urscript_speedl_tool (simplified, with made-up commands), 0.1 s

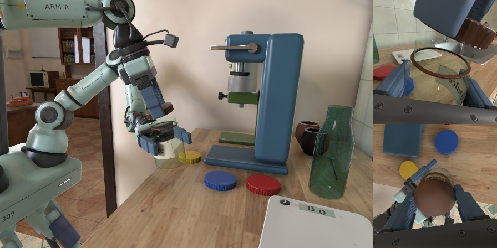R -65 100 550, 36 93 11, 5 9 -99, 67. L -33 183 535, 52 1 -85, -84 15 -52, 82. Camera 279, 0 24 97, 100 -2 0

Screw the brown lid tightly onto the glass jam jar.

right: speedl(in_tool([-0.003, 0.012, 0.040, 0.00, 0.00, 0.00]), a=5)
right: rq_move(101)
left: speedl(in_tool([0.000, 0.000, 0.000, 0.00, 0.00, 0.00]), a=5)
left: rq_move(61)
